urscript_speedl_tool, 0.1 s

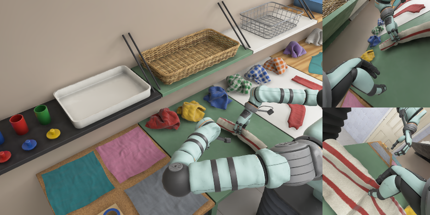R 335 971 949, -9 99 -6, -81 -11 -58, 4, tips 11 26 105, 16 41 105, 3 44 105. L 158 897 816, 0 100 0, -8 0 -100, 29, tips 13 -19 104, 18 -60 105, 3 -60 106. Base. Camera 1028, -3 65 76, 100 4 0

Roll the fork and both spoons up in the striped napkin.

speedl(in_tool([0.002, -0.028, -0.031, -0.31, 0.06, 0.01]), a=5) # right
rq_move(255) # right
set_thumb([-0.004, 0.007, -0.010]) # right
set_index([-0.005, -0.015, -0.002]) # right
set_middle([0.000, 0.000, 0.000]) # right
speedl(in_tool([0.000, 0.000, 0.000, 0.00, 0.00, 0.00]), a=5) # left
rq_move(164) # left
set_thumb([0.000, 0.000, 0.000]) # left
set_index([0.000, 0.000, 0.000]) # left
set_middle([0.000, 0.000, 0.000]) # left
set_base([0.000, 0.000, 0.00])
